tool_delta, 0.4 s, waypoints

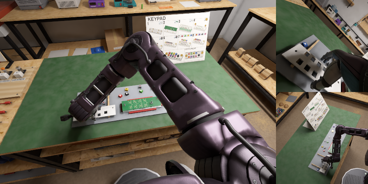R -210 524 294, 1 100 0, -16 0 99, 67, tips 13 0 104, 20 79 106, 5 79 106, -8 34 55, -18 33 50. Base. Head -24 52. Camera 556, 0 78 62, 100 0 0

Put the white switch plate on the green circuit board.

R501500506500500500499t500500500i500500500m500500500r500500499l500500500 B500500500 E501500
